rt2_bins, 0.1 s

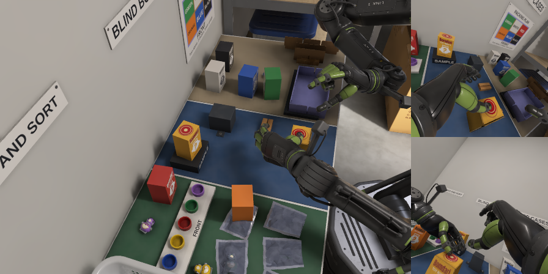R 431 -73 196, 90 21 -37, 39 -4 92, 47, tips 15 4 124, 15 89 126, 6 43 74, -10 40 66, -21 39 60. L 517 -52 102, -39 -78 -49, -89 45 -1, 72, tips 17 -3 124, 21 -90 125, 4 -90 126, -13 -91 122, -28 -92 108. Base. Camera 731 529 789, -1 -66 -75, -99 10 -7

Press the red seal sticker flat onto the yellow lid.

0 127 128 130 128 128 128 131 128 128 128 128 128 128 128 128 128 128 128 128 128 128 128 127 127 130 128 128 128 64 128 128 128 128 128 128 128 128 128 128 128 128 128 128 128 128 128 128
